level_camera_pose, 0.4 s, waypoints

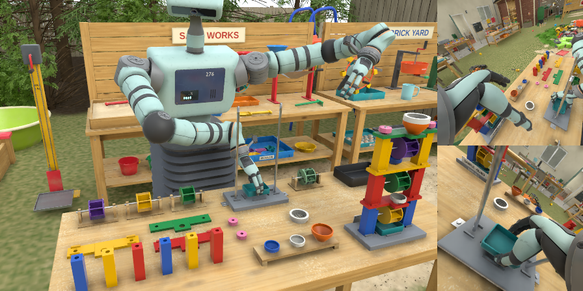R 130 546 1005, 23 97 8, 31 0 -95, 51, tips 13 7 104, 17 71 105, 3 71 105. L 373 213 1000, -49 87 10, 21 0 98, 81, tips 13 10 103, 18 -89 104, 3 -90 105. Base. Camera 594, 0 37 93, 100 -1 0
R532636501523597508531500405051t500500500i500500500m500500500 L593553500451587510521500598081t500500500i500500500m500500500 B500500500

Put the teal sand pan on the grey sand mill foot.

R532640501523597508532500405036t501518498i500488499m500493499
